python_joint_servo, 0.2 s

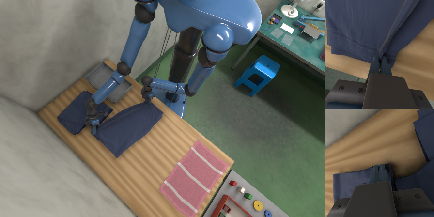R joints -1 32 53 27 -51 -2, 741 -129 34, 56 36 -75, 0 -90 -44, 3. L joints -55 -5 111 -17 -111 48, 303 5 31, 18 23 -96, 0 -97 -23, 8. Torso joints 692. Base. Camera 672 341 1178, -32 -18 -93, -64 77 8
right.servo_j([-0.011, 0.558, 0.918, 0.479, -0.889, -0.042])
right.gripper.move(0.003)
left.servo_j([-0.960, -0.088, 1.942, -0.300, -1.930, 0.842])
left.gripper.move(0.008)
torso.move(0.692)
base.move(0.000, 0.000, 0.000)

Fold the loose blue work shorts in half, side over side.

right.servo_j([-0.001, 0.567, 0.899, 0.512, -0.886, -0.061])
right.gripper.move(0.001)
left.servo_j([-0.963, -0.086, 1.938, -0.304, -1.934, 0.844])
left.gripper.move(0.005)
